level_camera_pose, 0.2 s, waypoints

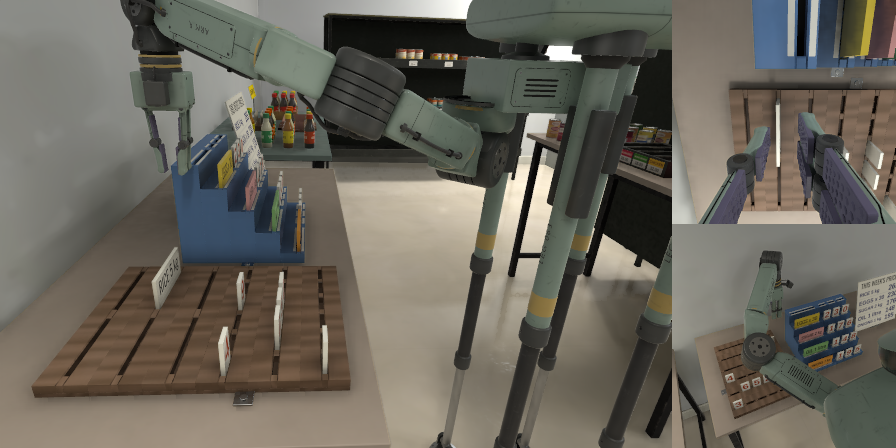R -277 190 718, 0 100 0, 100 0 6, 24. Base. Camera 400, 1 38 92, 100 -3 0
R431547429500600500600500506024 B500500500

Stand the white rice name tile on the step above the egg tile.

R430559421500600500600500506024
